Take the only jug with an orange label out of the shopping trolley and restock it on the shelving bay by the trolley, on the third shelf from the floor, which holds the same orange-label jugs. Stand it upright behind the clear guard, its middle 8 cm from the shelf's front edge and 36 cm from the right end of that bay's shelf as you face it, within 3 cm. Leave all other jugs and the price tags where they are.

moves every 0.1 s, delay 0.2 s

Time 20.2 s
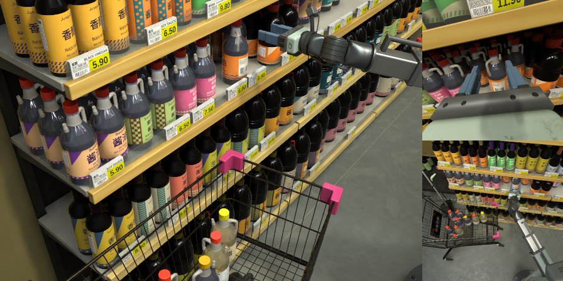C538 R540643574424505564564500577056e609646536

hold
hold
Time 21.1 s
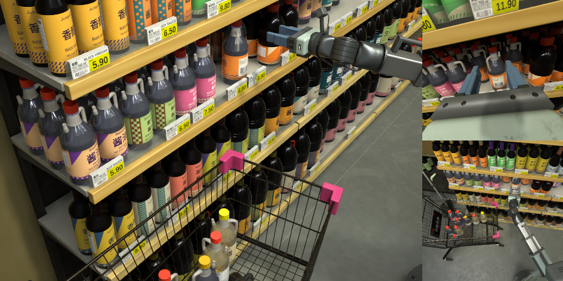C538 R545642570424506564564500577056e613645533

hold
hold
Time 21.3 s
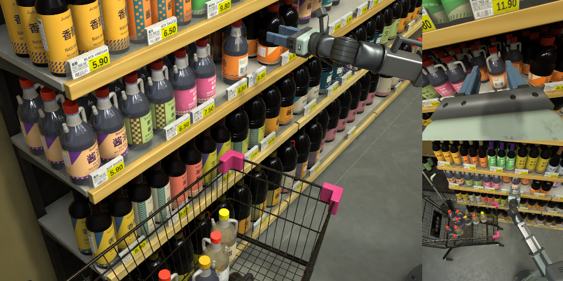C538 R544642570424506564564500577056e613645533

hold
hold
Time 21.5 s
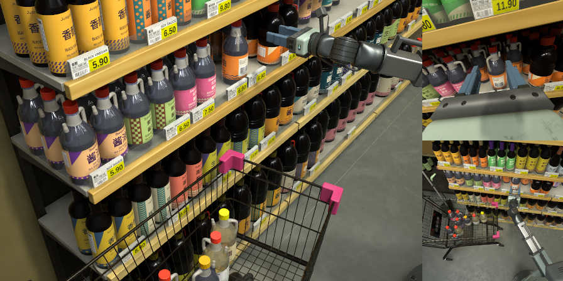C538 R545642570424506564564500577056e613645533

hold
hold
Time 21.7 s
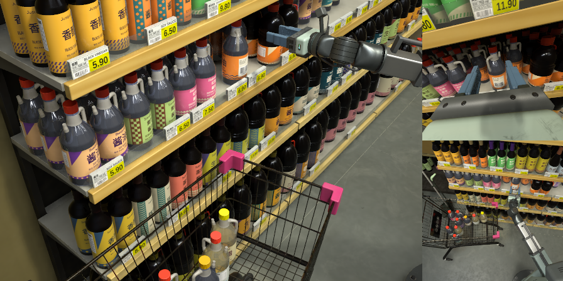C538 R545642570424506564564500577056e613645533

hold
hold
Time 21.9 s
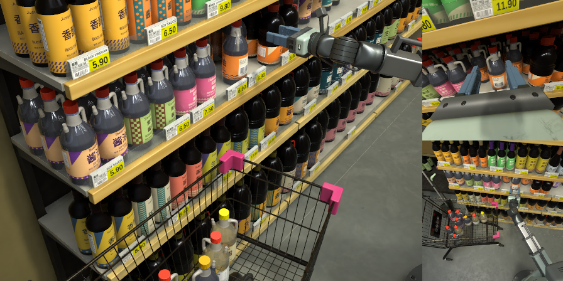C538 R545642570424506564564500577056e613645533

done
